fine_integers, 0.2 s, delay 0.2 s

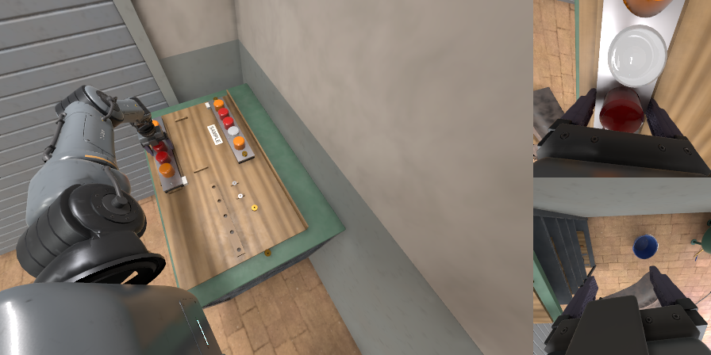R 363 -336 266, 0 0 -100, 0 -100 0, 94. L 114 835 39, 0 0 -100, 99 -15 0, 84. Base. Head 55 61. Camera 197 54 831, 27 40 -87, 82 -57 0
36266,-33639,26646,31416,-5,1,9400,11410,83525,3917,-23814,-20486,24,8423,0,0,0,9684,10651

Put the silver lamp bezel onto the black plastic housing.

36263,-33651,26660,31419,-5,-1,9400,11419,83503,3818,-23827,-20480,15,9400,-16,0,2,9676,10651
